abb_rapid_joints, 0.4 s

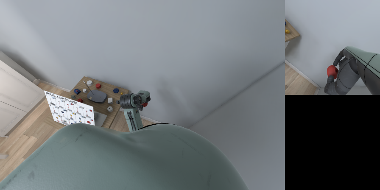R joints -55 -2 138 -35 -108 15, 377 228 988, 7 -25 -97, 97 26 0, 24, tips 22 27 129, 22 86 131, 8 54 76, -14 52 67. Torso joints 693. Base. Head 35 58. Camera 86 39 1659, 44 30 -85, 57 -82 0
MoveAbsJ [-54.5,-2.5,137.7,-34.8,-108.1,15.3], vmax, fine, tool0;
g_MoveTo 24.2;
Set_thumb [22.1,26.6,128.6];
Set_index [22.5,86.0,130.9];
Set_middle [7.8,53.9,76.1];
Set_ring [-13.5,52.2,66.9];
Set_torso [692.7];
Set_base [0.0,0.0,0.0];
Set_head [35.0,57.9];

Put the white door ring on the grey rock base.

MoveAbsJ [-54.8,-2.4,137.6,-35.0,-108.2,15.4], vmax, fine, tool0;
g_MoveTo 9.0;
Set_thumb [21.9,32.5,126.7];
Set_index [23.5,78.9,128.1];
Set_middle [7.8,53.1,76.7];
Set_ring [-13.5,52.2,66.8];
Set_base [47.6,3.5,8.6];
Set_head [34.9,57.9];
